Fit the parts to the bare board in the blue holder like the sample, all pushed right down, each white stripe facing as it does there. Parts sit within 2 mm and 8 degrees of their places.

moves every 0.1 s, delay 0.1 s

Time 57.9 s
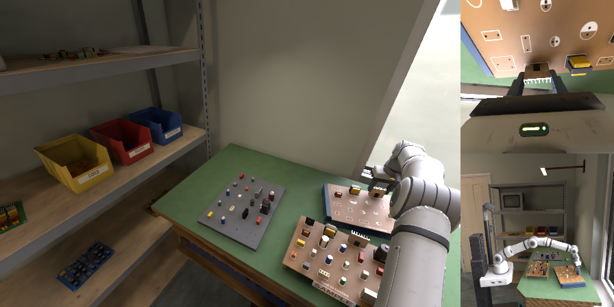C532 R657649404507598520405500532055e597577320

hold
hold
hold
R500494499
R500484499
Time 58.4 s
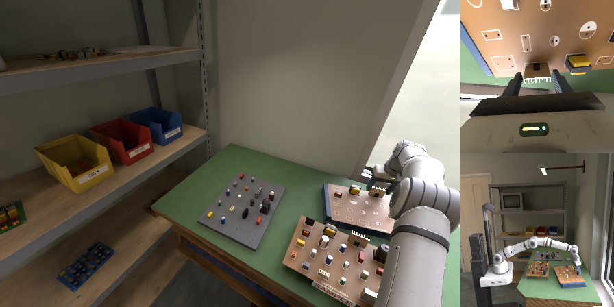C532 R657649404506598520405499532064e597577320

R492475499
R478470497499501500500
R461473495
R447482493498501500500
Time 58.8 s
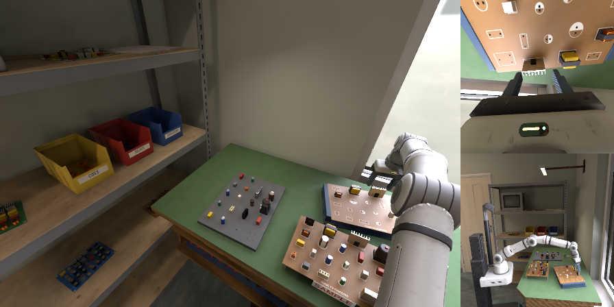C532 R653640404506598520406499533064e594571318

R439491491498502501500
R436496491498502501500
R436498490498502501500
R436500491498502502500
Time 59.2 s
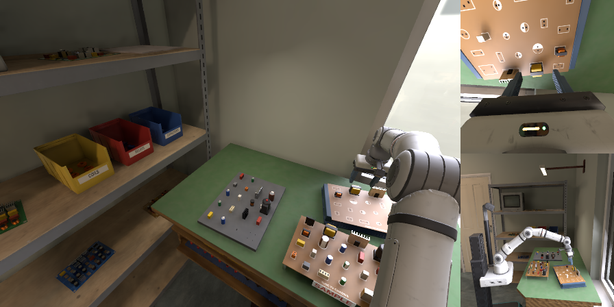C532 R630635401506598517406500535064e580554313

R436501491498502502500
R437502491497502502500
R436503491
R436504491498502501500
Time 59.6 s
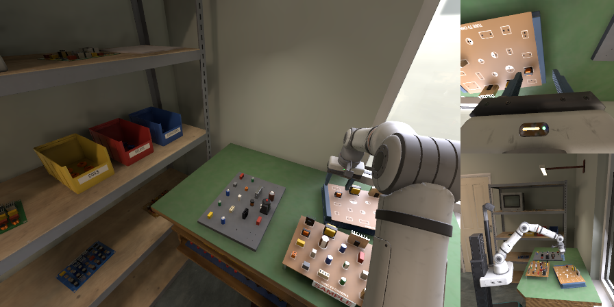C532 R599635397505599514408499538064e564542308

R436504490497502501500
R437504491497502502500
R437505492497502502500
R437505491497502502500
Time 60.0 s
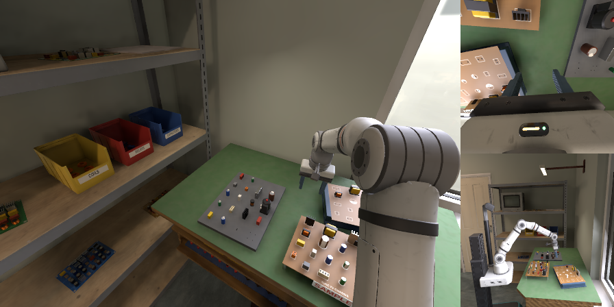C532 R576637394504599511409499541064e555539305

R436505491497502501500
R436505490498502501500
R436506491498502502500
R437506491497502502500
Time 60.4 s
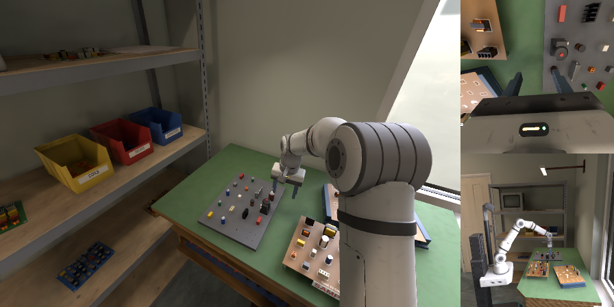C532 R549639391503600507410500544064e544537304

R437506491497502501500
R437506491498502501500
R437506491498502501500
R437507491498502502500
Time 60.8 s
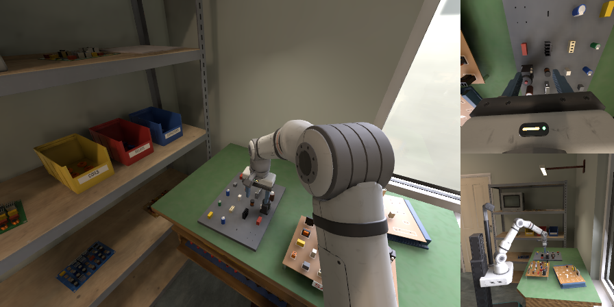C532 R522642387502600504411500546064e533538304

R437508491498502502500
R438508491498501501500
R443510492498501501500
R451513494
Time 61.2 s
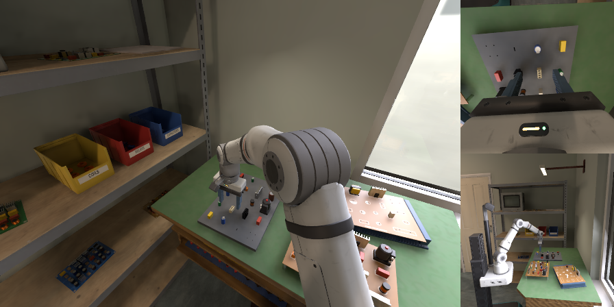C532 R495645384501600501413500549064e521541306

R465514495499501501500
R481516497
R493513499
R499507500
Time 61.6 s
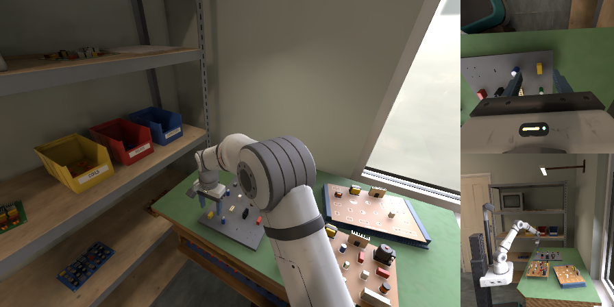C532 R480652382500600499413501550064e513547309

hold
hold
hold
R499505502501500500464
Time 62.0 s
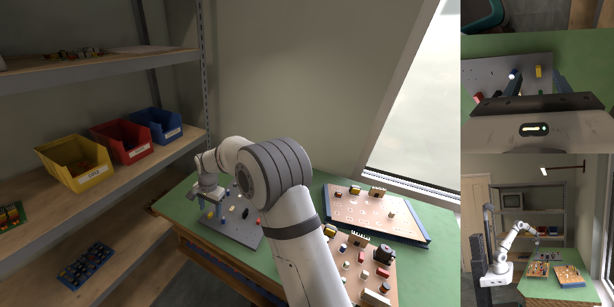C532 R480653382500600499413500550064e513547309

R499511503
R499514502
R500512501
R500508500
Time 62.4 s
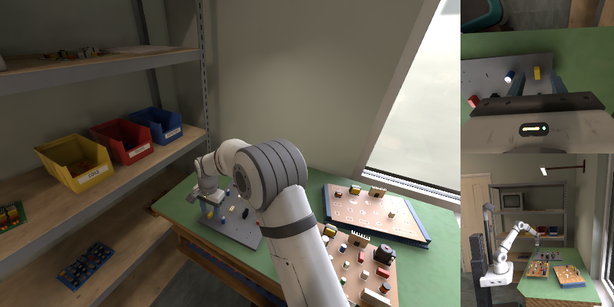C532 R479658383500600500413500550041e512549311

R500507500
hold
hold
hold
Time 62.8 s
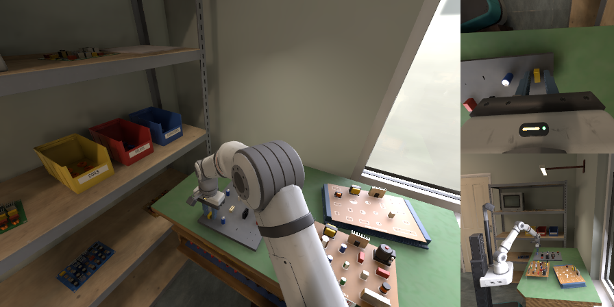C532 R479660383500600500413500550028e512550312

R500500499500500500472
hold
hold
hold
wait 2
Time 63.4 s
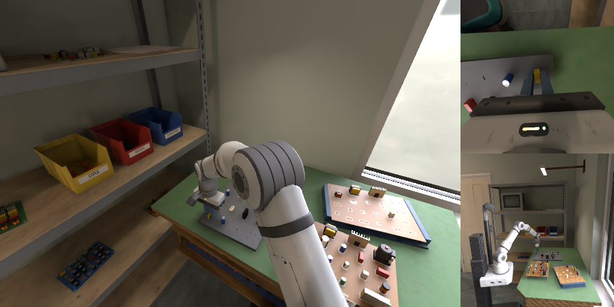C532 R479660383500600500413500550012e512550312

R500498500
R500490500
R503480500500501500500
R515471501500503500500
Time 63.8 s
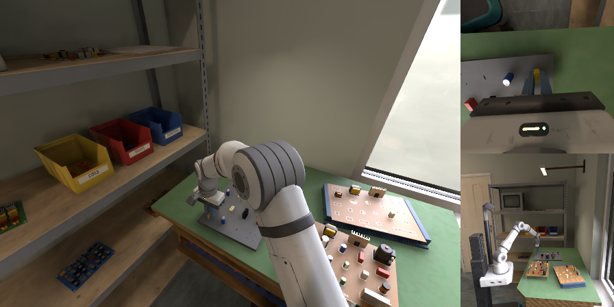C532 R479657383500600500413500550011e512548310

R530467503500507500500
R546472504500511500500
R556479505500514500500
R561485505500516499500
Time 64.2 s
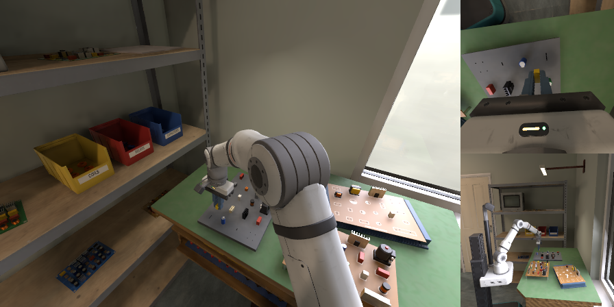C532 R494645384500600500420500560011e522541306

R562488505500518499500
R562490505500519500500
R563491505500520500500
R563492506500521499500
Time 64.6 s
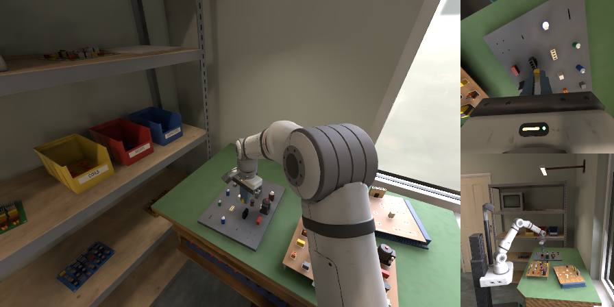C532 R516641386500600500436500576011e531538304

R562494505500522499500
R562495505500522500500
R563494505500522500500
R563495506500522500500
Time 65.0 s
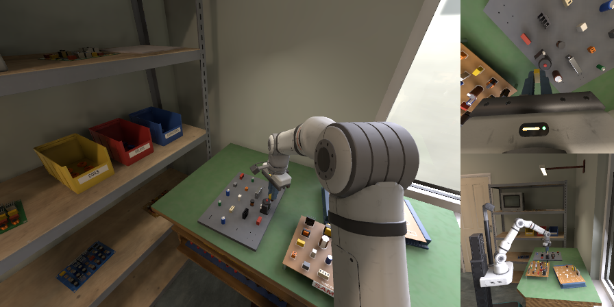C532 R546638388499600500466500594011e545537304

R562496506500521499500
R562498505500521499500
R563498505500521500500
R563501506500520500500
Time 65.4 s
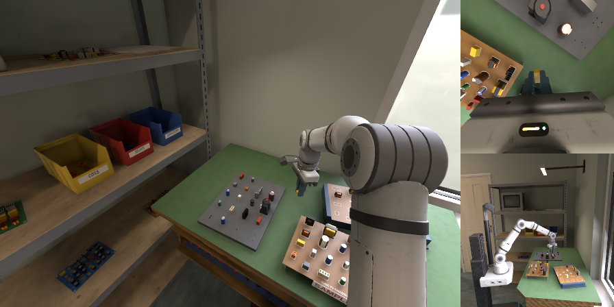C532 R573636389500600500497500600011e556540307

R562504506500518500500
R561509505500516499500
R558514504500515499500
R547521504500511499500
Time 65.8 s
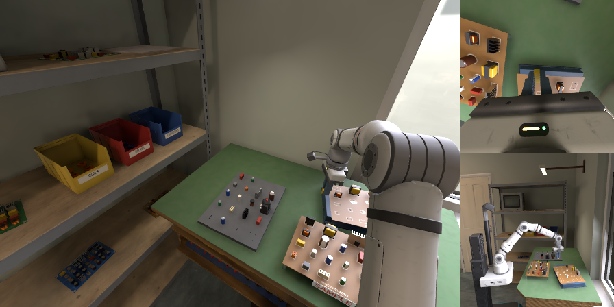C532 R599639391499600500523500597011e568547311

R533525503500508500500
R518524502
R507519500
R500511500
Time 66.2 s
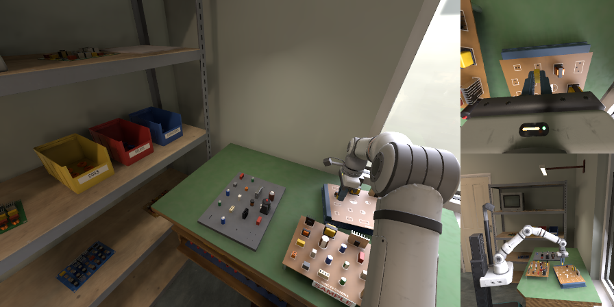C532 R611648392499600500533501595011e574553315

hold
hold
hold
hold
R500503500500500499500
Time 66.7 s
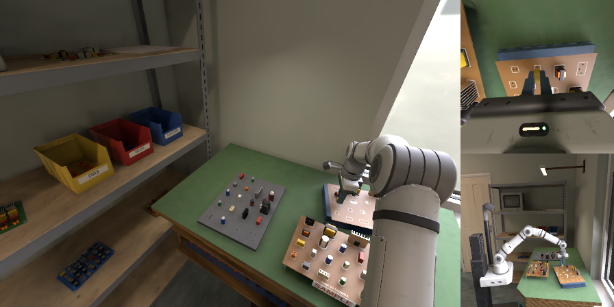C532 R611650392499600500532500595011e574554316

R500506501
R500507501
R500506500
R500506499
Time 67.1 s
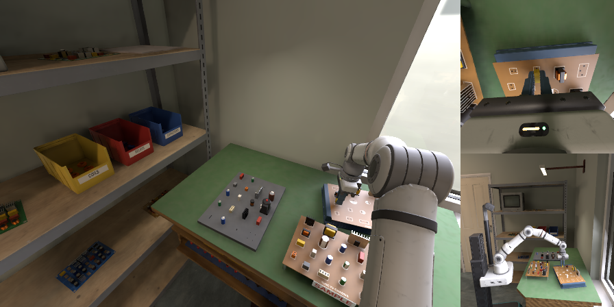C532 R611653393500600500532500595011e574554316

R500507500
hold
hold
R500502500500501500535
hold
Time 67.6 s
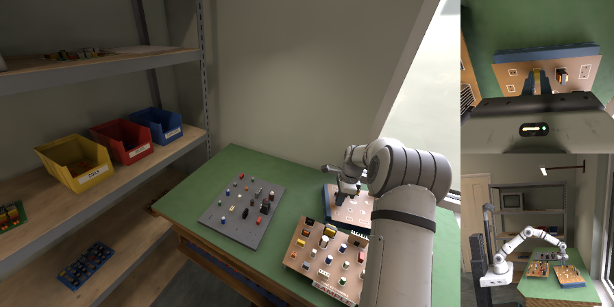C532 R611654393500600500532500595011e575555317

hold
hold
hold
hold
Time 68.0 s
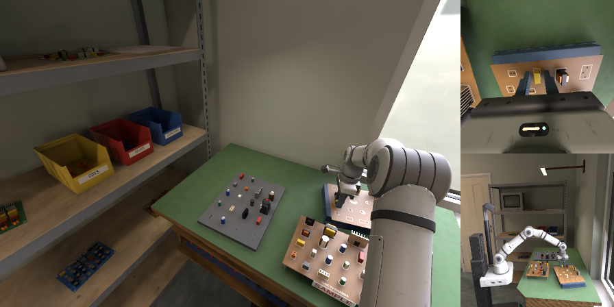C532 R611655392500600500533500594032e575555317

hold
hold
R500498500
R499490500
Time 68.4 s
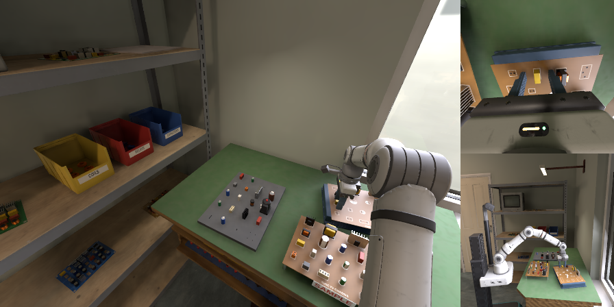C532 R611655392500600500533500594046e575555317

R496480499
R480474497500500499500
R463474495499501498500
R448479494498503497500
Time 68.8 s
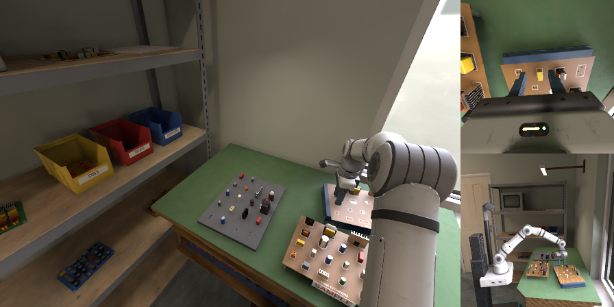C532 R603645392501600499534500594046e569549313

R442485493498503497500
R438490493498503497500
R437491493498504497500
R437493492498504497500
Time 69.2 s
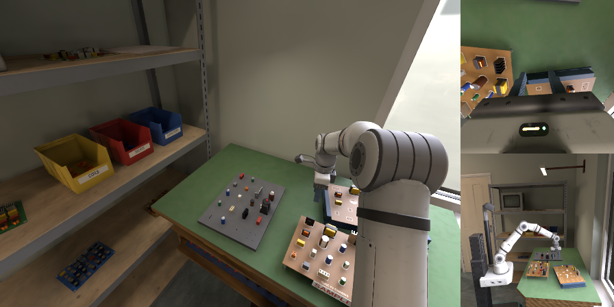C532 R578640389506600496538501592046e556542309

R438495492498504496500
R438496492498504496500
R437497493498504496500
R437499492498504497500
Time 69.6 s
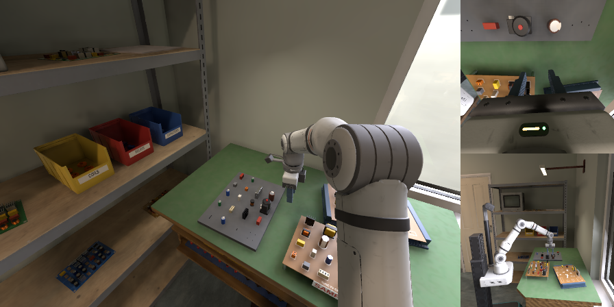C532 R555638387512599494543501590046e546539307

R438501493499504497500
R439504493499504497500
R440508493498503497500
R449515494498502498500
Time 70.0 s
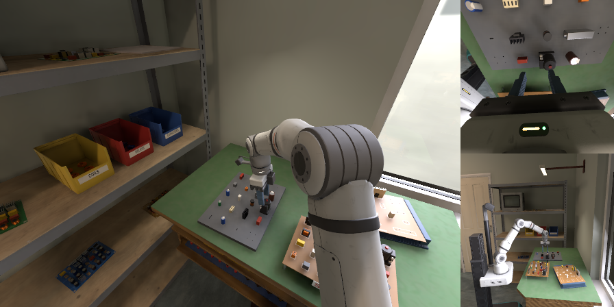C532 R528639384517598491548500588046e533540307

R462521496499502499500
R479522498
R492519499500500500500
R499511499
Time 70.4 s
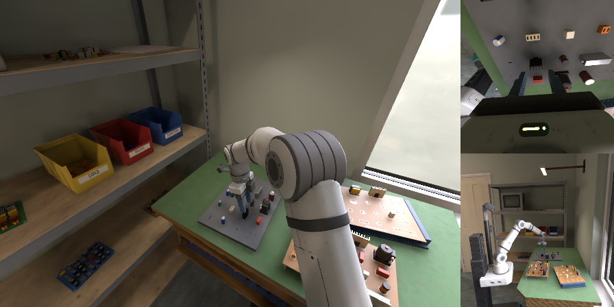C532 R515648383518598489550500587046e525544310

hold
hold
hold
R501506500
R501512499
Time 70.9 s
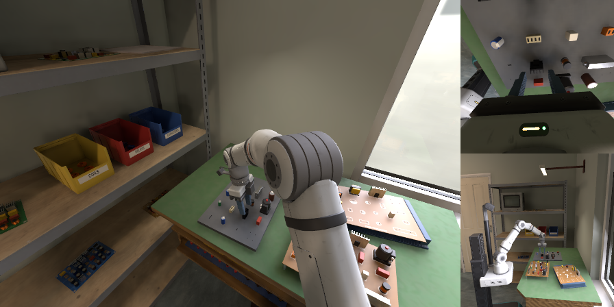C532 R514650383518598489550500587046e524545311

R501514499
R500513500
R500511500
R500508500
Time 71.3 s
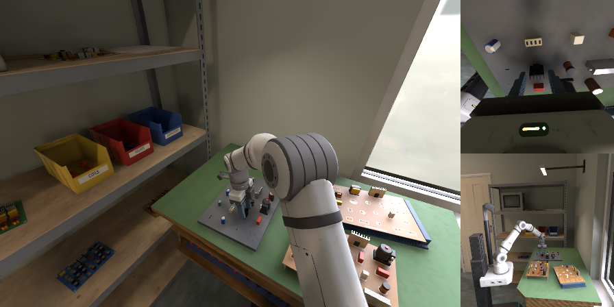C532 R515655383518598489550500587046e524547313

R500504500
hold
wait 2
R500500499500500500460
R500500499500500500460
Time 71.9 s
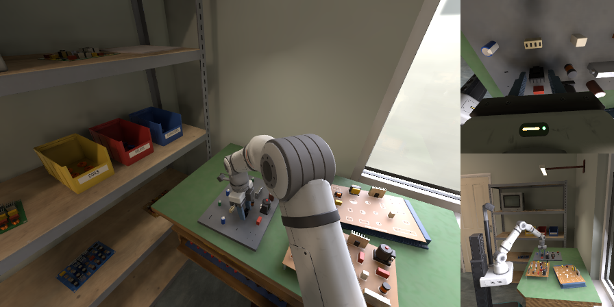C532 R515657383518598489550500587046e524548314

R500500500500500500460
R500500500500500500461
R500500500
hold
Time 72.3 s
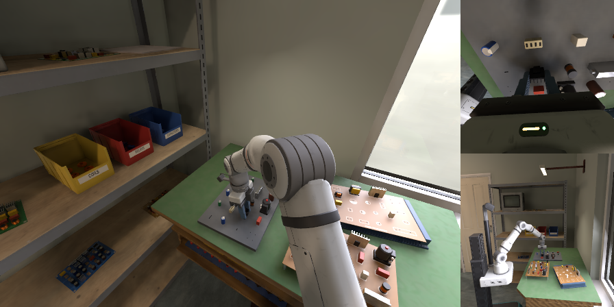C532 R515657383518598489550500587029e524548314

R500494500
R500485500
R505473502500498500500
R515462505500495500500
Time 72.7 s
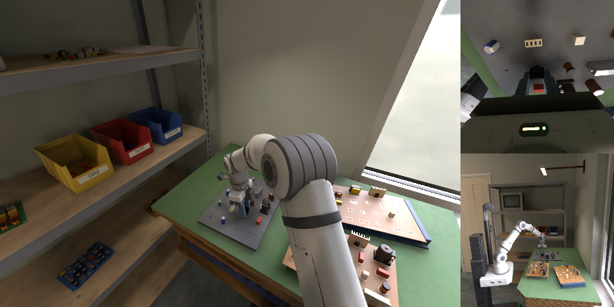C532 R515654382518598489550500587029e524546313

R529460509500490500500
R543465514500484500500
R552474517500479500500
R557481519500475500500
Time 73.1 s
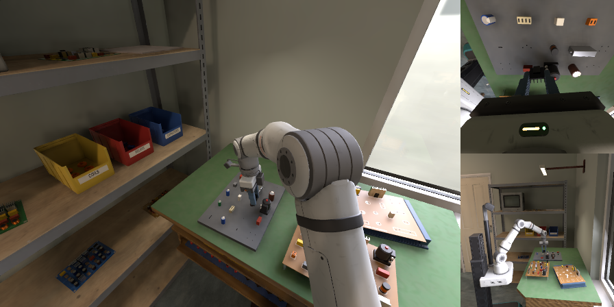C532 R526639386519598492537500593029e530541308

R559485520500472499500
R559487521500470499500
R559490521500469499500
R559492521501468500500
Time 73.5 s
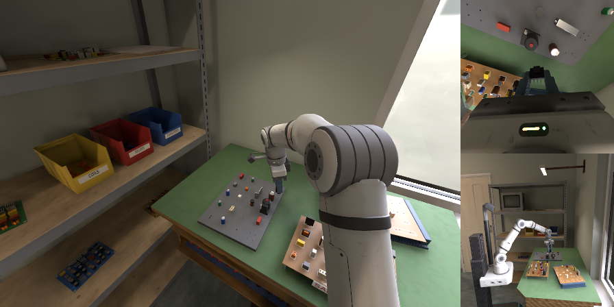C532 R550632394521598500498501600029e540540308

R559493520500467500500
R559493520500466499500
R559496521500467499500
R559498521500468500500
